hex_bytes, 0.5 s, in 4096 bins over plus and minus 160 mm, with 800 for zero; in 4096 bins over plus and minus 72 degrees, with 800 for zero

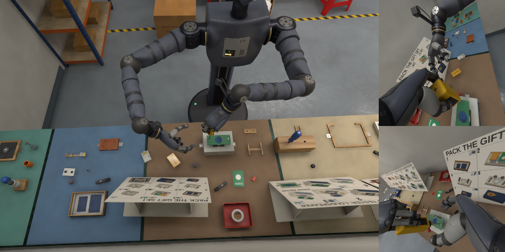R -27 908 374, 81 38 44, 26 44 -86, 76, tips 15 2 124, 24 92 126, 6 92 125, -10 40 66, -22 39 59. L 75 899 422, -3 100 3, 80 0 59, 36, tips 19 -19 124, 22 -71 125, 6 -68 124, -10 -43 56, -22 -42 51. Base. Camera 1961, -2 91 42, 100 3 0

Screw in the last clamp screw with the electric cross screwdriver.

7FD8027FC8008008003658008008008008008008008008008008008008008008007608DA6C17FF7FF7DCC838A17FF8107FF817801800800800800800800800800800800800800
